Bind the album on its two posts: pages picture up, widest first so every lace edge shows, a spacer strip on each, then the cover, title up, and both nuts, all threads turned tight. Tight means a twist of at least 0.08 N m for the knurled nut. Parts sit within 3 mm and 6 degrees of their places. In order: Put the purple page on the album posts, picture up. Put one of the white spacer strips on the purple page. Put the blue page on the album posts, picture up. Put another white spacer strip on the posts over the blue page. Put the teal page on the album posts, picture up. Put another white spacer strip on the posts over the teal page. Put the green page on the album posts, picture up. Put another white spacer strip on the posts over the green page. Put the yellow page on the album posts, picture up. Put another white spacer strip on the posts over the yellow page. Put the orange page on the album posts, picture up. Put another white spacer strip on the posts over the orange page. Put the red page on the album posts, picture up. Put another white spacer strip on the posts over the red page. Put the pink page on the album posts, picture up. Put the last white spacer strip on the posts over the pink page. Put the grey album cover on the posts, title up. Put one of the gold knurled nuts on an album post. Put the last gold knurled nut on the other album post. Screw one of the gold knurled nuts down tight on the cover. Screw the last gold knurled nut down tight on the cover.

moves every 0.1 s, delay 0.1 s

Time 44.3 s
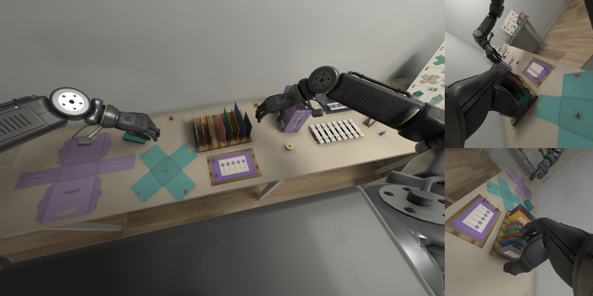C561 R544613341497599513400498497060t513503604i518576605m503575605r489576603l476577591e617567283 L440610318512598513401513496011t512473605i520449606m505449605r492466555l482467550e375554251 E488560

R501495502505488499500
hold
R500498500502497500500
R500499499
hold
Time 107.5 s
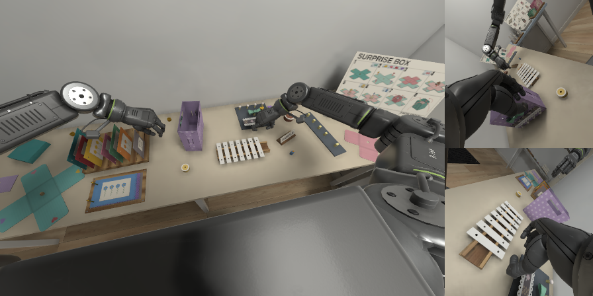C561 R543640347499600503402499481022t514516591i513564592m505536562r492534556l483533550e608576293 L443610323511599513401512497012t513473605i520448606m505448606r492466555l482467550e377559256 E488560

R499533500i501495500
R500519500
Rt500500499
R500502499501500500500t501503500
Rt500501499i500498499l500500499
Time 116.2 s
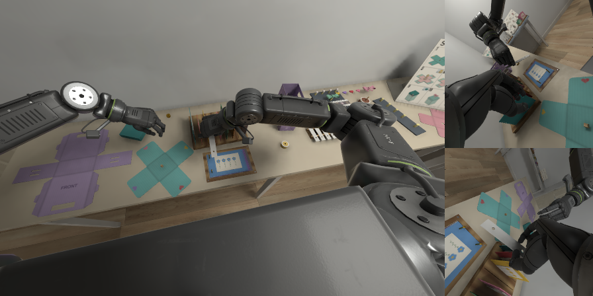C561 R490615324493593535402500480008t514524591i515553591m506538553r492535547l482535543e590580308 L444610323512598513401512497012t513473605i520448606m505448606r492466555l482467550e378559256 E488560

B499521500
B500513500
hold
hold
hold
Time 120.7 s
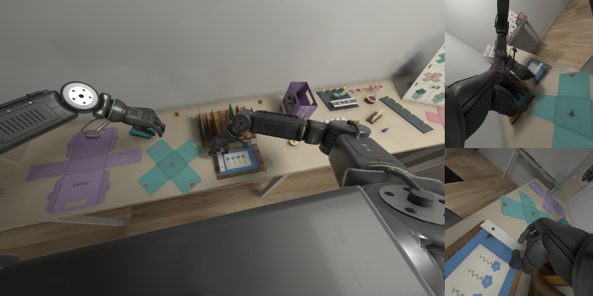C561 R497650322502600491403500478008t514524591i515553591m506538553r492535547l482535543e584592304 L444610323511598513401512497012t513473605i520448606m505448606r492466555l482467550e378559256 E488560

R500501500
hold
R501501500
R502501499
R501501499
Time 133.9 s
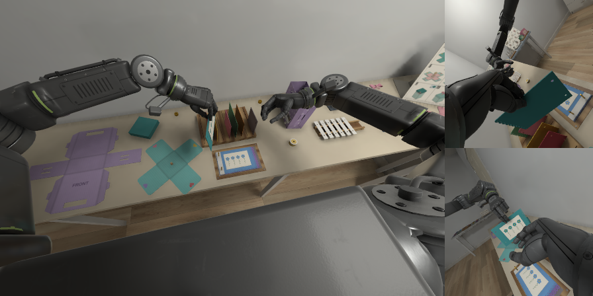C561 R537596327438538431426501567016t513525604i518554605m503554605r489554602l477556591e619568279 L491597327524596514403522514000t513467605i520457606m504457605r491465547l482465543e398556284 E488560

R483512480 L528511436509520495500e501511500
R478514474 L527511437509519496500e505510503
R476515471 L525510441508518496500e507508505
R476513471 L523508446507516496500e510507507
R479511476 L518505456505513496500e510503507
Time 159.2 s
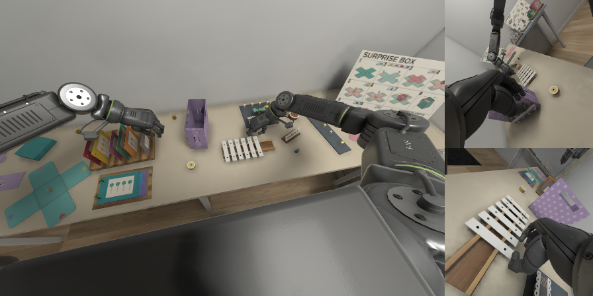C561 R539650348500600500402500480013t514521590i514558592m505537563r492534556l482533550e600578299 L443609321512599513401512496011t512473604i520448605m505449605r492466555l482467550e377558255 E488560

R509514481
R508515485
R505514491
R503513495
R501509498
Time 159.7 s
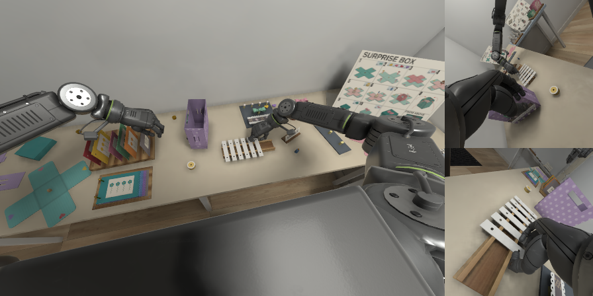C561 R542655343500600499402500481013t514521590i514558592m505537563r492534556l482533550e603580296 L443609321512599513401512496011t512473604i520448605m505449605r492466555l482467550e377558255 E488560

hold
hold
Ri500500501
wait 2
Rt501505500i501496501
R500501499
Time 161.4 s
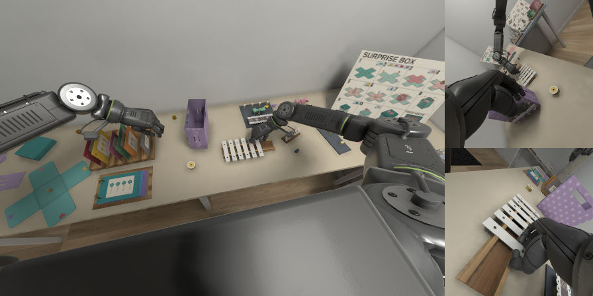C561 R542657343500600499402500481008t515525590i515553591m505537558r492534552l482533547e603581296 L443609321512598513401512496011t512473604i520448605m505449605r492466555l482467550e377558255 E488560

hold
Rt500509497i501492497m500500498r500500498l500501498
hold
Rt501509497m500501498r500501498
hold
R501496499l500501499
R500490499
R497482498501500501500i502491496m500500499r499501499l500501499
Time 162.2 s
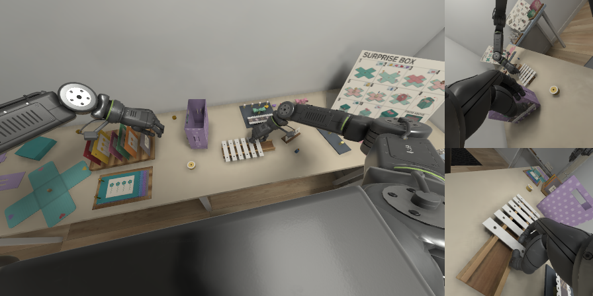C561 R542657343500600499402500481008t514525591i515553592m505538553r492534548l482534544e603581296 L443609321512599513401512496011t512473604i520448605m505449605r492466555l482467550e377558255 E488560

R491476495502500501500
R479472490504500501500e506488499
R466470485507500501500e504486502
R456468481509500502500r500501499
R450466479509500502500
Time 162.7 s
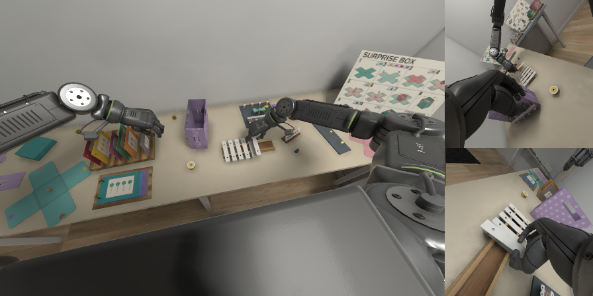C561 R535647340500600505402500481008t514525591i516553592m505537553r491535548l482535543e605577296 L443609321512599513401512496011t512473604i520448605m505449605r492466555l482467550e377558255 E488560

R448464478509500503500
R448464478510499503500
R448464477510499503500
R448463477510500503500
R448463477510500503500
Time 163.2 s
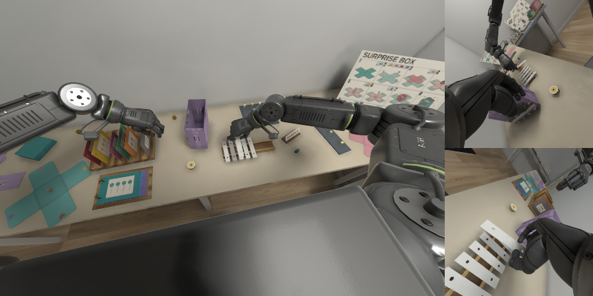C561 R513633332497598519402500481008t514525591i516552592m505537553r491536547l482535543e603573299 L443609321512599513401512496011t512473604i520448605m505449605r492466555l482467550e377558255 E488560

R449464478510500502500
R453466479509500502500e472497523
R458470481508500502500e471499521
R466476485507500502500e476500517
R475482489505500502500e480502512
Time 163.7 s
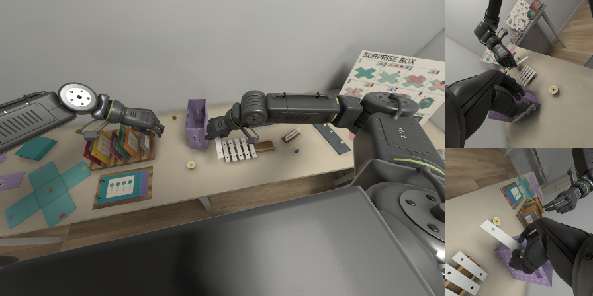C561 R494619324494595531402500481008t514525591i516552592m505537553r491536547l482535543e593573307 L443609321512599513401512496011t512473604i520448605m505449605r492466555l482467550e377558255 E488560

R485489493e487500508
hold
R499498498
hold
hold
hold
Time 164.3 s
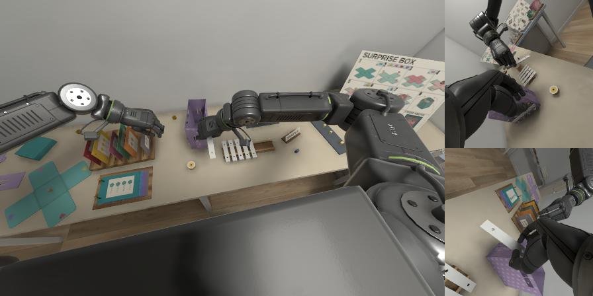C561 R488615322493594535402500481008t514525591i516552592m505537553r491536547l482535543e588573311 L443609321512598513401512496011t512473604i520448605m505449605r492466555l482467550e377558255 E488560

hold
hold
R501500499
R502500499
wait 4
B500504500
B500511500
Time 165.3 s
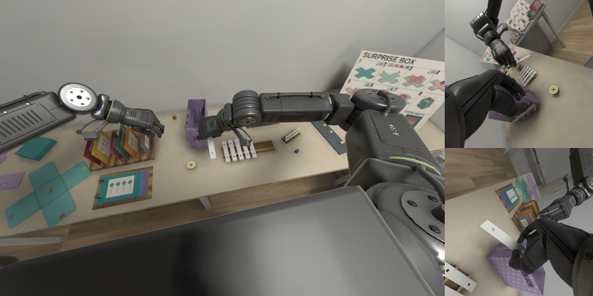C561 R489615322493594535402500481008t514525591i516552592m505537553r491536547l482535543e588573310 L443609321512598513401512496011t512473604i520448605m505449605r492466555l482467550e377558255 E488560

B499519500
B499527500
B498535500
B498542500
B498548500
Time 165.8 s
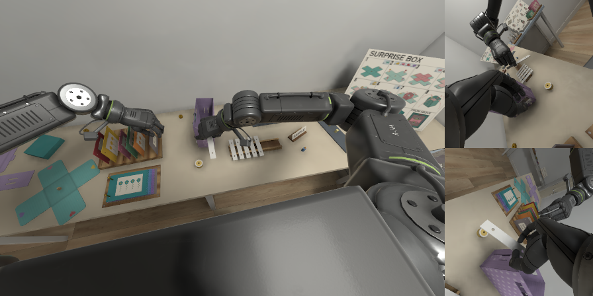C561 R488615322493594534402499481008t514525591i516552592m505537553r491536547l482535543e587573310 L443609321511599513401512496011t512473604i520448605m505449605r492466555l482467550e376558255 E488560

B498553500
R499500499 B498558500
B498562500
Rt502509495i501492497 B498566500
B497568500
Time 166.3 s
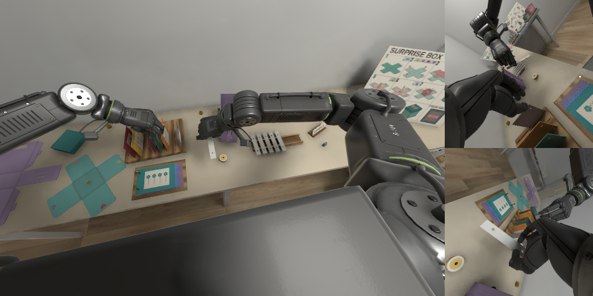C561 R489615322493594534402499481008t514525591i516552592m505537553r491536547l482535543e588573310 L443609321511599513401512496011t512473604i520448605m505449605r492466555l482467550e376558255 E488560

B497568500
B497568500
B498567501
B498566500
B497563500
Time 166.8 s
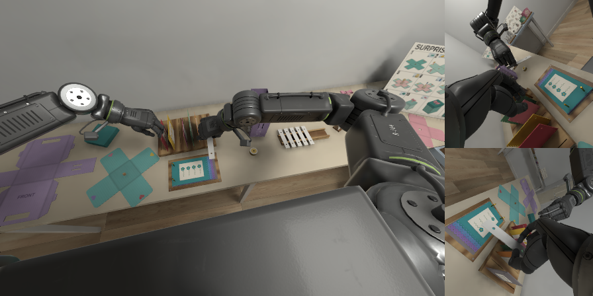C561 R489615322493594535402500481007t516525590i516553593m505537553r491536547l482535543e589573311 L443609321512598513401512496011t512473604i520448605m505449605r492466555l482467550e377558255 E488560

B497559500
B498554500
B498548500
B498542500
B499536500
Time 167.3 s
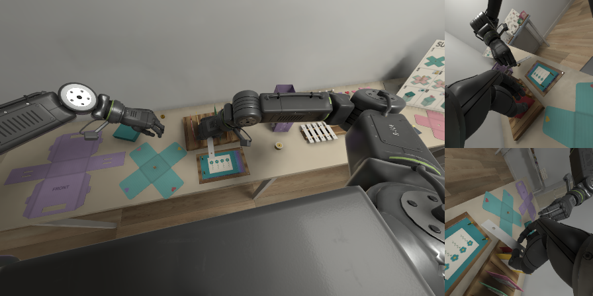C561 R489615322493594535402500481007t516525590i516553593m505537553r491536547l482535543e589573311 L444609322512598513401512496011t512473604i520448605m505449605r492466555l482467550e378558255 E488560

Rt500508497i501491495 B499529500
B499521500
B500512500
hold
hold
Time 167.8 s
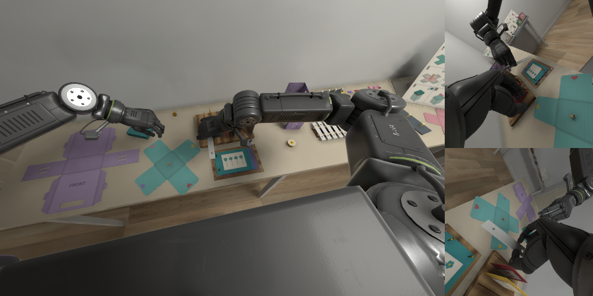C561 R489615322493594535402500481008t515525591i515553592m505537553r491536547l482535543e590573311 L444609322512598513401512496011t512473604i520448605m505449605r492466555l482467550e378558256 E488560

hold
hold
hold
R499508500497500499500
R500517502493500499500
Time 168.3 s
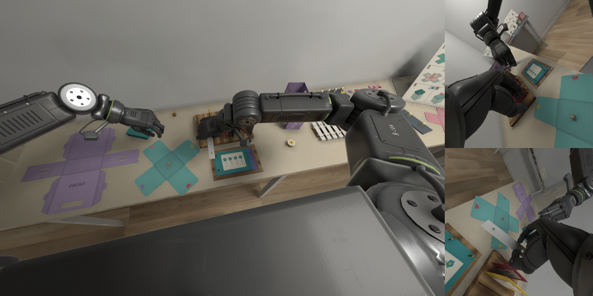C561 R489616322493594535402500481008t515525591i515553592m505537553r491536547l482535543e588573311 L443609321512598513401512496011t512473604i520448605m505449605r492466555l482467550e377558255 E488560

R501530505488500498500
R500539506484500497500
R500547507481500496500
R499550508479500496500
R499549507480500496500
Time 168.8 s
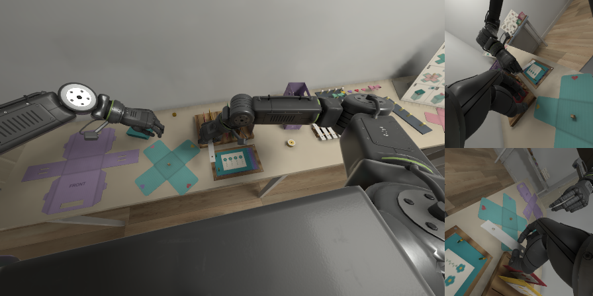C561 R489628324496598518402500481008t515525591i515553592m505537553r491536547l482535543e585577311 L443609321512599513401512496011t512473604i520448605m505449605r492466555l482467550e377558255 E488560

R500544506483500496500
R500536504488500497500
R501527502
R501517500
hold
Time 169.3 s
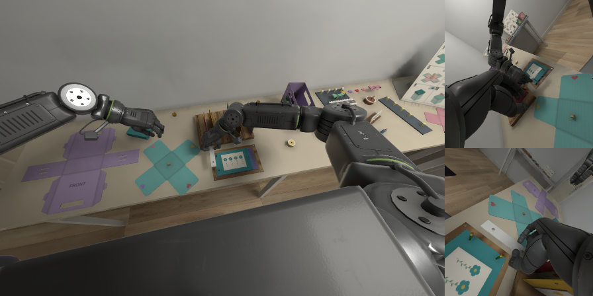C561 R489646326501600495402500480008t515525591i515553592m505537553r491536547l482535543e579585311 L443609321512599513401512496011t512473604i520448605m505449605r492466555l482467550e377558255 E488560

hold
hold
hold
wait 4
R501499499497499500500
R501499499494498500500
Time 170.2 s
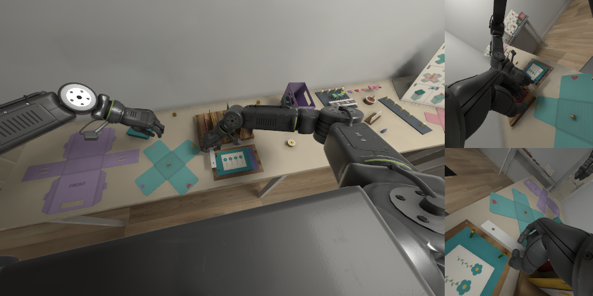C561 R489648326501600495402500481008t515525591i515553592m505537553r491536547l482535543e578586311 L443609321512598513401512496011t512473604i520448605m505449605r492466555l482467550e377558255 E488560

R502499498493497500500
R504500496494497500500
R507501493
R510502490
R512502489e510497497
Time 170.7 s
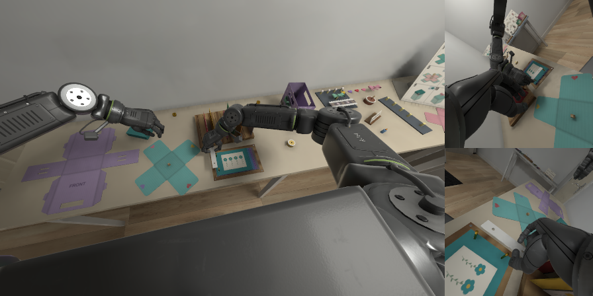C561 R490648325502599488403499477008t515525591i515553592m505537553r491536547l482535543e578586310 L443609321512598513401512496011t512473604i520448605m505449605r492466555l482467550e377558255 E488560

R512502488
R509503491
R506504494
R504505497
hold
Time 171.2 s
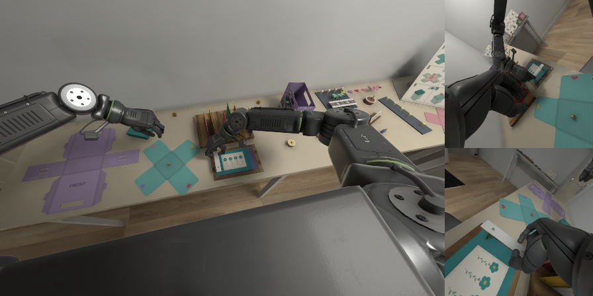C561 R493649321502599487403499477008t515525591i515553592m505537553r491536547l482535543e581586309 L443609321512598513401512496011t512473604i520448605m505449605r492466555l482467550e377558255 E488560

R501502498
R500501498
R499501498
R499501499
R500501500
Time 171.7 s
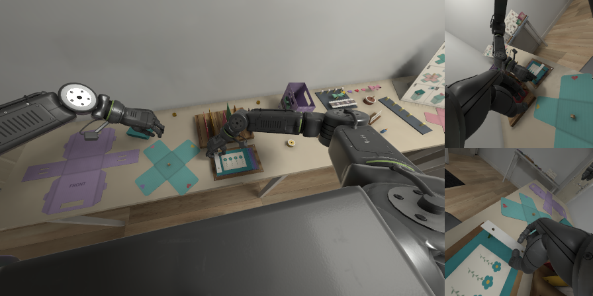C561 R494650321502599487403499477008t515525591i515553592m505537553r491536547l482535543e581586309 L443609321512598513401512496011t512473604i520448605m505449605r492466555l482467550e377558255 E488560

hold
R501501500
R502501499
R501501499
R501501499
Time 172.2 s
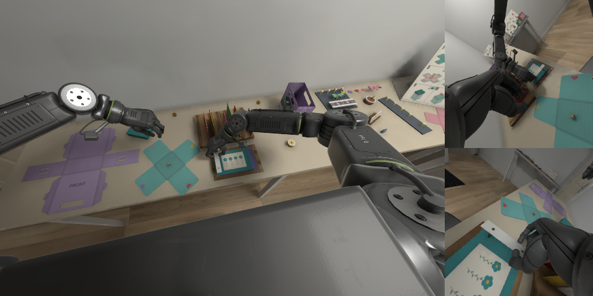C561 R494651321502599487403499477008t515525591i515553592m505537553r491536547l482535543e581587309 L443609321512598513401512496011t512473604i520448605m505449605r492466555l482467550e377558255 E488560

R500501499
R500501499
hold
hold
hold
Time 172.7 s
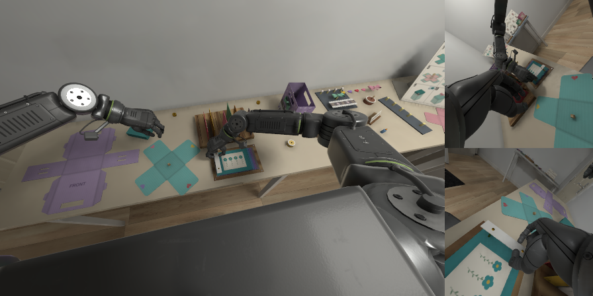C561 R494652321502599487403499477008t515525591i515553592m505537553r491536547l482535543e581587309 L443609321512598513401512496011t512473604i520448605m505449605r492466555l482467550e377558255 E488560

R501502499
R501505499
R501507499
R500506499
R500504499
hold
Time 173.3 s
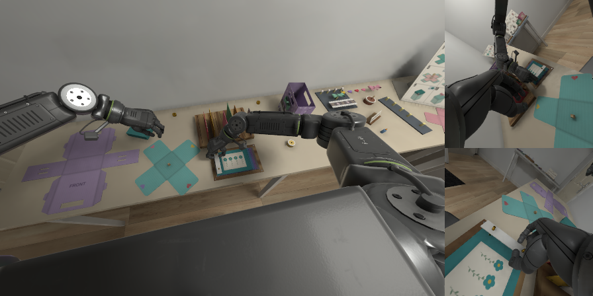C561 R494654321502599487403499477008t515525591i515553592m505537553r491536547l482535543e581588308 L443609321512598513401512496011t512473604i520448605m505449605r492466555l482467550e377558255 E488560

hold
hold
Rt500506498i501493496
Rt500502499i500498499
Rt500499500i500501500
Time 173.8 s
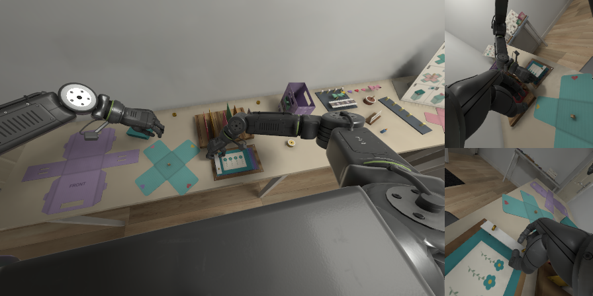C561 R494654321502599487403499477008t515524591i515552592m505537553r491536547l482535543e580588308 L443609321512598513401512496011t512473604i520448605m505449605r492466555l482467550e377558255 E488560

R501499499t500499500
Rt500498500i500503500
Rt500496500i500504500
Rt499495500i499506500m500499504r500498502l500499503
Rm500500505r500498505
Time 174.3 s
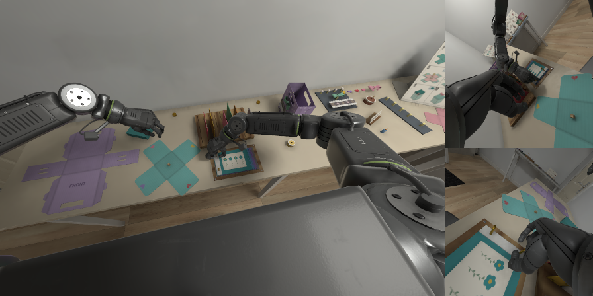C561 R494654321502599487403499477012t515522591i515556592m505537553r491536547l482535543e581588308 L443609321512598513401512496011t512473604i520448605m505449605r492466555l482467550e377558255 E488560

Rm500500505r500499504l500498505
Rm500500505r500500503
Rm500500505r500500502l501499503
hold
Rm500500502r500500502
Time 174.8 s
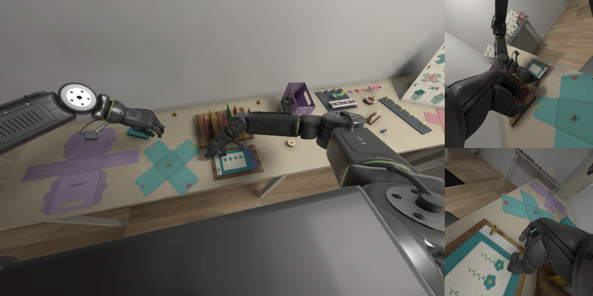C561 R494654321502599487403499477017t514519591i514560592m505537561r491534552l482533549e581588308 L443609321512598513401512496011t512473604i520448605m505449605r492466555l482467550e377558255 E488560

R500497499l500500501
R500493499r500500502
R500486499
R500481500
R495478505503501500500r500500501
R489479511505502500500
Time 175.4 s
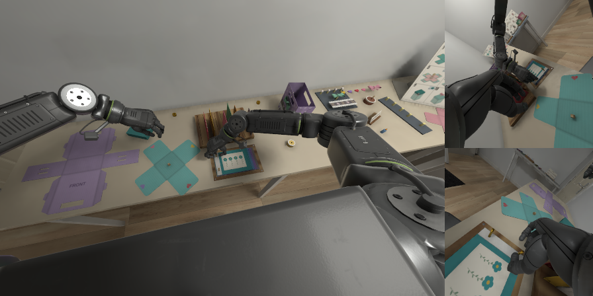C561 R494651321502599487403499477017t514519591i514560592m505537562r492534555l482533550e581587309 L443609321512598513401512496011t512473604i520448605m505449605r492466555l482467550e377558255 E488560

R486484513506503501500
R486490513506503501500
R491495509
R495497504
hold
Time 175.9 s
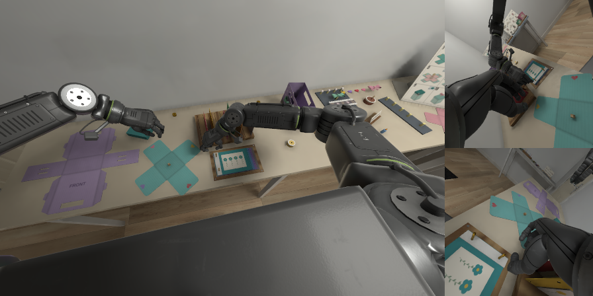C561 R489645326501600494402500480017t514519591i514560592m505537562r492534555l482533550e579584311 L443610321512598513401512496011t512473604i520448605m505449605r492466555l482467550e377558255 E488560

hold
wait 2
Rt500498503i499503504m500500504r500500501
Rt500491510i499512511m499502518r500498510l501499503
Rt501480513i501523513m498521536r499507532l501501522
Rt501476509i502523508m498541537r496536545l498520539
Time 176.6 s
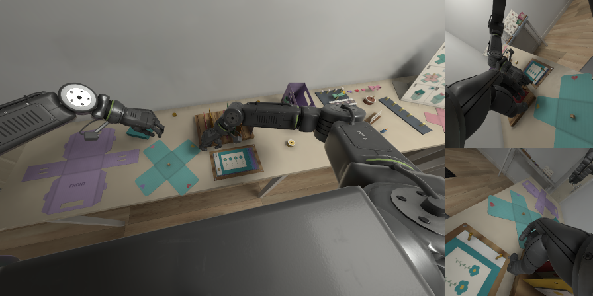C561 R488645326501600495402500481021t514516595i513564597m505536568r492533558l482532550e578584311 L443609321512598513401512496011t512473604i520448605m505449605r492466555l482467550e377558255 E488560

Rt500480503i504517501m499549525r498557535l493549534
Rt498489500i503507499l493551516
Rt498495499m500518501r501523501l497534500
Rr501509498l500514495
R501498499t500506501i500498501m500497500r500499499l501492502 L503499500
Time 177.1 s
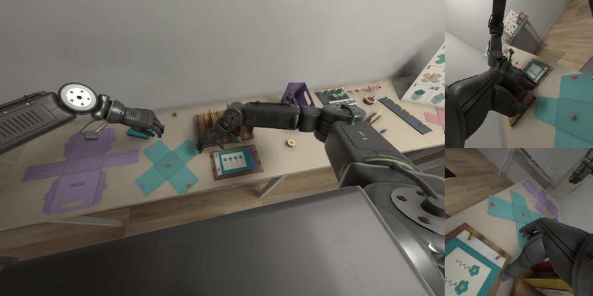C561 R488645326501600495402500481081t513490603i517589604m503587606r489586603l476581589e578584311 L443609321512598513401512496011t512473604i520448605m505449605r492466555l482467550e377558255 E488560

R502491499499501500500t500512501i500492501m500490500r500494499l500490504 L510501505
R504483500497502501500t500515501i500489501m500489500r500488500l500494503 L520502512499499500500
R508474501492506502500t500512500i500490500m500489500r500488500l500495501e511489500 L532504520498498500500
R512470501487509504500t500511500m500489500r500487500l500490500e515489498 L543504527498496499500
R517467502484512504500t500512500i501493499m500488500r500488500l500488500 L551505532498496499500
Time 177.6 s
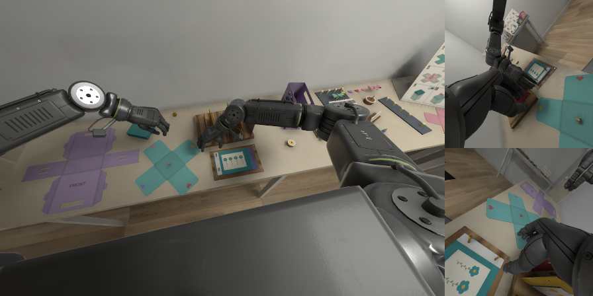C561 R489640326500600492401499483060t513504605i517577606m503577606r490577602l477575592e580583311 L448610325512599512401512495011t512473604i520448605m505449605r492466555l482467550e380559260 E488560

R519466502482513505500t500513500i501489500m500488500r500488500l500489500 L555505535498496499500
R522466501481514505500t500511500i500488500m500488500r500488500l500490500 L557505536498496499500e541503549
R523466501481514505500t500510500i500488500m500487500r500488500l500495500 L558504536498495499500e545501547
R525467501480514505500t500503500i500488500m500494500r500495500l500496500 L558505536498495499500e549501545
R526469501480514505500t500504500i500494500m500495500r500496500 L558506536498495499500
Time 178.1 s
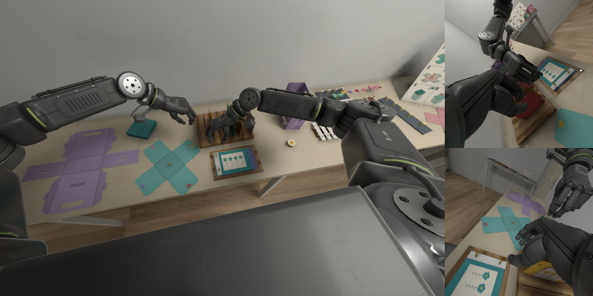C561 R496627326490594469401490503028t513520605i518563605m503559606r490558602l477558592e589578308 L470613339512599508401513489011t512473604i520448605m505449605r492466555l482467550e394560279 E488560

R528471501480514505500t500503500i500494500 L557508537498496499500
R529472502481514505500t500503499i500498499m500497499 L557508537498496499500
R531474501481514505500t501509498i500495499m500496499 L557511536498495499500
R532475501481514505500t500501500i500499500m500499500 L555513535499495499500e569513525
R534477500481514506500 L550516532499496499500e570514519
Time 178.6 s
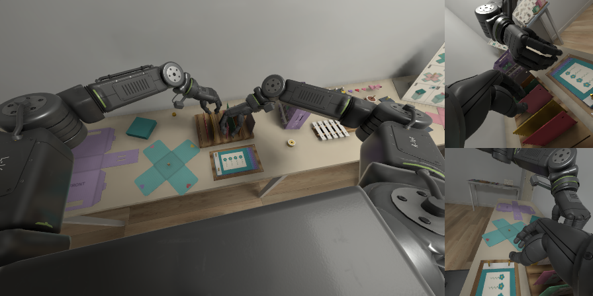C561 R507613326475581448404487526015t513526604i518554605m503553605r490555602l477556592e600575301 L493616354513599504402514483011t512473604i520448605m505449605r492466555l482467550e417563295 E488560

R535479500481514506500t499496501 L543518528499496499500
R536481500480514505500m500501500 L529520518
R536482500480514505500 L515520508
R535482500480513505500 L504515502
R534482500481513505500 L499508499
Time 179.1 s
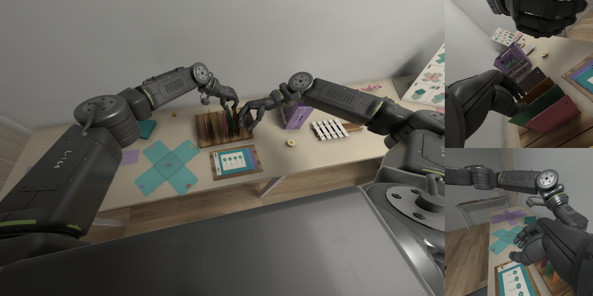C561 R521605327457562435413490548016t513525605i518554605m503553605r490554602l477556592e610571291 L509624365514599503403514478011t512473604i520448605m505449605r492466555l482467550e440569300 E488560

R533483499482513505500
R530484499484512504500
R524487499487509503500
R517490499491507502500
R509494499
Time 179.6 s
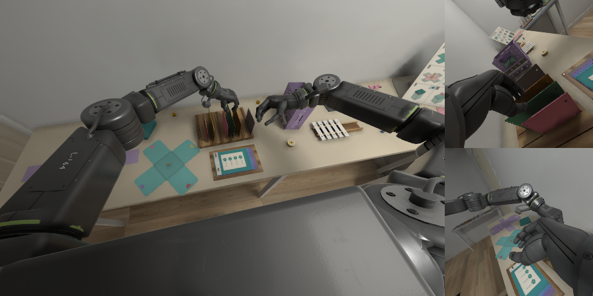C561 R534597327441542431424499564016t513525605i518554605m503554605r490554602l477556592e617567281 L509626365514599503404514478011t512473604i520448605m505449605r492466555l482467550e441571300 E488560

R503496499497502501500
R500498499
hold
hold
hold
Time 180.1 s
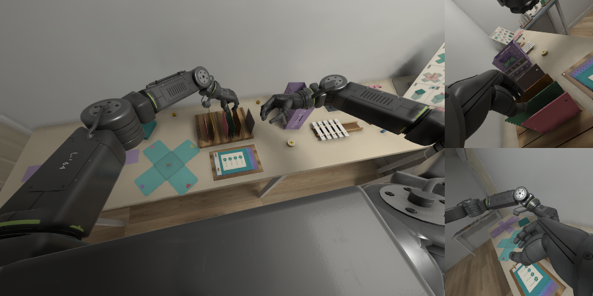C561 R536596327438538431426501567016t513525605i518554605m503554605r490554602l477556592e618565279 L509626365514599503404514478011t512473604i520448605m505449605r492466555l482467550e441571299 E488560

hold
R498499498
hold
R498499498
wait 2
L500506498
L500513498
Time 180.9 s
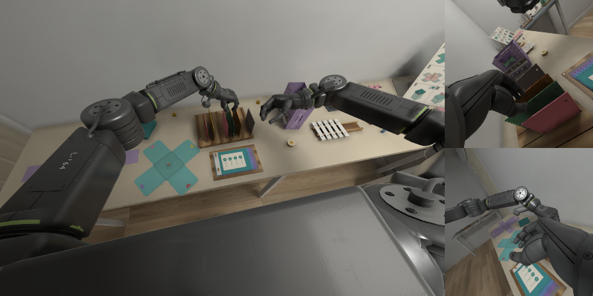C561 R536596327438538431426501567016t513525605i518554605m503554605r490554602l477556592e618565280 L509626365514599503404514478011t512473604i520448605m505449605r492466555l482467550e441571299 E488560

L500518498
L500516498
L500511498
L499505498
hold
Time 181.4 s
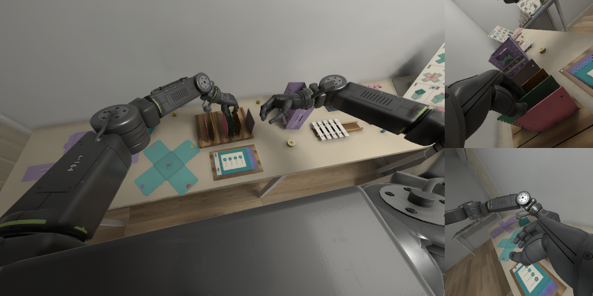C561 R536596327438538431426501567016t513525605i518554605m503554605r490554602l477556592e618565279 L509632365514599503404514478011t512473604i520448605m505449605r492466555l482467550e443575299 E488560

hold
hold
Lt500498500i500503500m500503500
Lt500496500i500505500m500505500
Li500505500m500505500
Lt500496500i500506500m500505500
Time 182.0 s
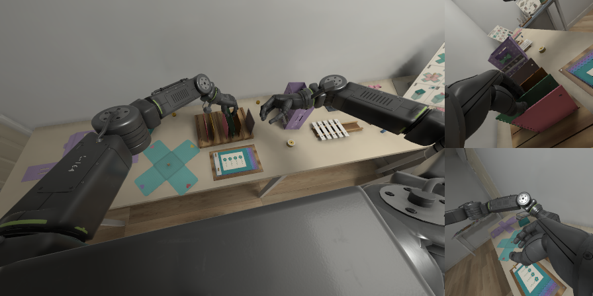C561 R536596327438538431426501567016t513525605i518554605m503554605r490554602l477556592e618565280 L509633365514599503404514478006t512470604i520452606m505452605r492466555l482467550e443575299 E488560

Lt500496500i500506500m500505500
Lt500496500m500504500
Lt500499500m500501499
Lt501495498i499503498m500503498
Lt501489496i498506498m499505497r500500498l500500498
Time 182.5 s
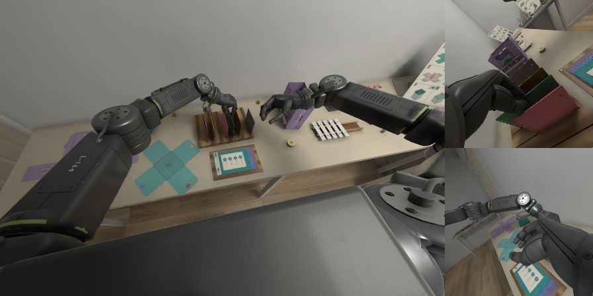C561 R536596327438538431426501567016t513525605i518554605m503554605r490554602l477556592e618565280 L509632365514599503404514478000t512468605i520457606m506456605r492466555l482467550e443575299 E488560

Lt502485494i498507497m499507497l501500498
Lr500500497
Lt502485495i498508497l501500498
Lr500500498
Lr500500498l500500498
Lt502486494m499507496r500500498l500500498
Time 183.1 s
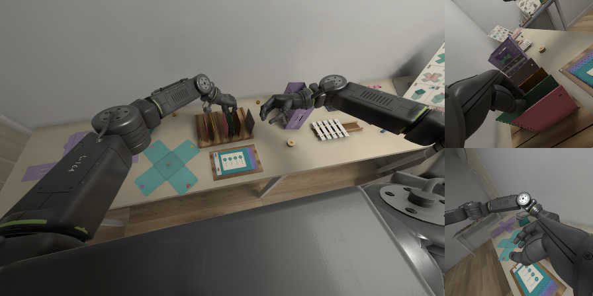C561 R536596327438538431426501567016t513525605i518554605m503554605r490554602l477556592e618565280 L509633365514599503404514478000t512466604i520457606m505457605r492467552l483467547e443575299 E488560

L499495498
L499490498r500500498l500500498
L499482498
L499475498
L499465499r500499499l500499499e493480504
